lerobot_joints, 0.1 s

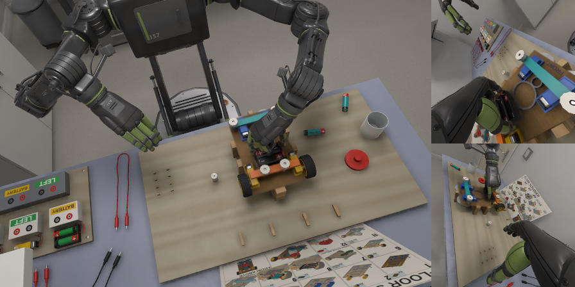R joints 84 39 -48 101 83 -93 12, 491 -137 1060, 0 0 -100, 71 70 0, 96, tips 15 -12 123, 21 106 124, 4 106 125, -13 107 122, -28 104 102. L joints 87 39 -72 72 105 -75 -65, 594 181 952, 29 5 -96, 1 100 6, 47, tips 15 -5 124, 15 -88 125, 6 -45 63, -10 -43 56, -22 -41 51. Torso joints 327. Base. Camera 930 26 1712, -46 2 -89, 26 96 -11
{"right_j1.pos": 84.3, "right_j2.pos": 39.4, "right_j3.pos": -47.7, "right_j4.pos": 100.6, "right_j5.pos": 83.3, "right_j6.pos": -93.0, "right_j7.pos": 12.2, "right_grip.pos": 100, "right_thumb_x.pos": 15.0, "right_thumb_y.pos": -11.9, "right_thumb_z.pos": 122.9, "right_index_x.pos": 20.9, "right_index_y.pos": 106.0, "right_index_z.pos": 124.0, "right_middle_x.pos": 4.0, "right_middle_y.pos": 106.1, "right_middle_z.pos": 125.0, "right_ring_x.pos": -12.5, "right_ring_y.pos": 107.0, "right_ring_z.pos": 121.8, "right_little_x.pos": -27.9, "right_little_y.pos": 104.5, "right_little_z.pos": 102.1, "left_j1.pos": 87.4, "left_j2.pos": 39.1, "left_j3.pos": -72.1, "left_j4.pos": 71.7, "left_j5.pos": 104.7, "left_j6.pos": -74.8, "left_j7.pos": -65.4, "left_grip.pos": 49, "left_thumb_x.pos": 15.0, "left_thumb_y.pos": -4.9, "left_thumb_z.pos": 124.4, "left_index_x.pos": 15.1, "left_index_y.pos": -88.2, "left_index_z.pos": 125.4, "left_middle_x.pos": 6.5, "left_middle_y.pos": -45.2, "left_middle_z.pos": 62.6, "left_ring_x.pos": -9.9, "left_ring_y.pos": -43.0, "left_ring_z.pos": 56.0, "left_little_x.pos": -21.8, "left_little_y.pos": -41.4, "left_little_z.pos": 51.3, "t1.pos": 326.5, "forward.pos": 0.0, "left.pos": 0.0, "turn_left.pos": 0.0}

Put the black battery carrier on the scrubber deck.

{"right_j1.pos": 84.3, "right_j2.pos": 39.4, "right_j3.pos": -47.7, "right_j4.pos": 100.6, "right_j5.pos": 83.3, "right_j6.pos": -93.0, "right_j7.pos": 12.2, "right_grip.pos": 100, "right_thumb_x.pos": 15.0, "right_thumb_y.pos": -12.1, "right_thumb_z.pos": 122.9, "right_index_x.pos": 20.6, "right_index_y.pos": 106.2, "right_index_z.pos": 123.7, "right_middle_x.pos": 4.0, "right_middle_y.pos": 106.3, "right_middle_z.pos": 125.0, "right_ring_x.pos": -12.5, "right_ring_y.pos": 106.9, "right_ring_z.pos": 121.9, "right_little_x.pos": -27.7, "right_little_y.pos": 104.0, "right_little_z.pos": 102.0, "left_j1.pos": 87.3, "left_j2.pos": 39.3, "left_j3.pos": -72.1, "left_j4.pos": 72.1, "left_j5.pos": 104.3, "left_j6.pos": -74.2, "left_j7.pos": -65.0, "left_grip.pos": 33, "left_thumb_x.pos": 16.1, "left_thumb_y.pos": -23.4, "left_thumb_z.pos": 123.4, "left_index_x.pos": 16.7, "left_index_y.pos": -69.6, "left_index_z.pos": 124.5, "left_middle_x.pos": 6.5, "left_middle_y.pos": -45.2, "left_middle_z.pos": 62.5, "left_ring_x.pos": -10.0, "left_ring_y.pos": -42.4, "left_ring_z.pos": 56.1, "left_little_x.pos": -21.5, "left_little_y.pos": -41.4, "left_little_z.pos": 51.4, "t1.pos": 326.5, "forward.pos": 0.0, "left.pos": 0.0, "turn_left.pos": 0.0}
